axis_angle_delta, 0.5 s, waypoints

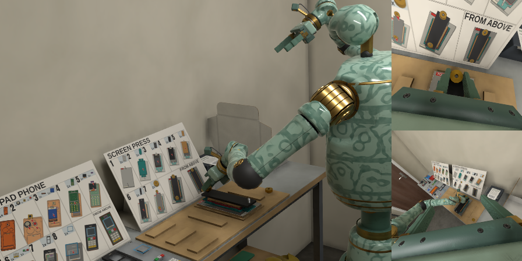R 368 -36 1407, 47 68 -56, 74 -65 -17, 110. L 556 220 923, 67 1 -74, 1 -100 0, 29. Base. Camera -635 1601 1705, 64 -71 -29, -76 -64 -8

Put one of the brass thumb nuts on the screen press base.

right position: 0.0 0.0 0.0
left position: 0.0 0.0 0.0; rotation: -0.15 0.87 0.46 3.1; gripper: 3.9
base: 0.0 0.0 0.0
